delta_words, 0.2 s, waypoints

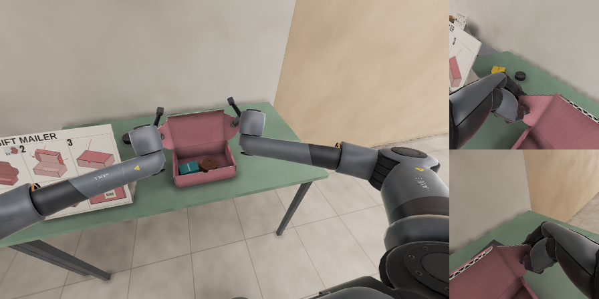R 38 437 604, -55 70 45, 68 7 73, 0, tips 15 41 121, 24 52 124, 6 59 123, -13 42 57. L -252 443 529, 28 70 65, 95 -9 -32, 0, tips 15 -40 122, 24 -51 123, 6 -57 125, -13 -42 57. Base. Camera 615, 0 70 72, 100 0 0

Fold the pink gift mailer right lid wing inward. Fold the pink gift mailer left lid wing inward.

R left 4 near 5 tipnear 2 cw 8 tipleft 3t506526486i499484492m500486493r500500500 L right 6 down 1 near 2 tipnear 1 ccw 8 tipright 3 open 1t507470485i499514493m500519490r500501500 B500500500
